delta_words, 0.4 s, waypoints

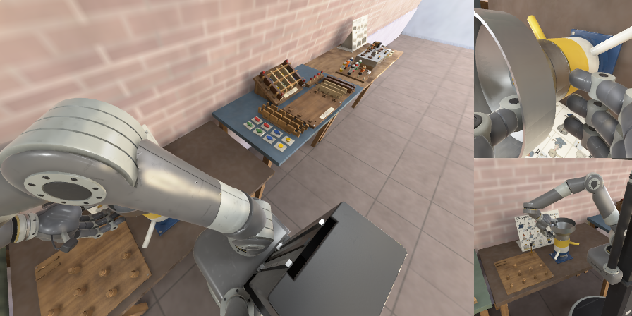R -406 528 179, 42 77 48, -51 64 -57, 29, tips 0 -27 176, 30 26 178, 0 26 178, -30 25 177. Base. Camera 793, 0 80 59, 100 0 0

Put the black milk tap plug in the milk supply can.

R up 5 near 1 open 17t500488500i500511500m500510500r500511501 B500500500
